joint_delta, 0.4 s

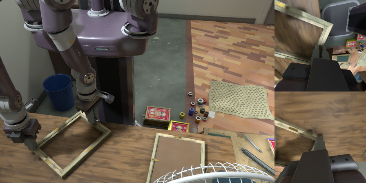R joints -7 58 21 98 0 3 0, 403 -144 33, 0 0 -100, 13 -99 0, 0. L joints -41 44 44 105 1 -14 -69, 246 29 33, 1 0 -100, -94 33 -1, 12. Torso joints 769. Camera 778 300 684, -74 -12 -67, -16 99 -1

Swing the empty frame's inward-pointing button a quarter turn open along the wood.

R500508500494505500496500 L502499503503490492345499
